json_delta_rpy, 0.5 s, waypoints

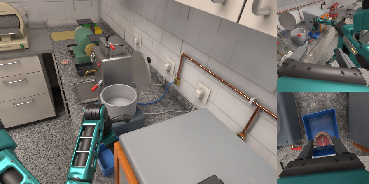R 296 -480 91, 19 -17 -97, -66 -75 0, 64. L 311 81 434, -24 -86 -45, -94 32 -12, 94. Camera -110 -690 706, 77 23 -60, 33 -94 6

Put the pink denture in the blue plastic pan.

{"right": {"position": {"x": 5.8, "y": -5.3, "z": -42.9}, "rotation": {"roll": 1.3, "pitch": 1.5, "yaw": 0.0}, "grip": 0.64}, "left": {"position": {"x": 0.1, "y": 0.0, "z": 0.0}}}
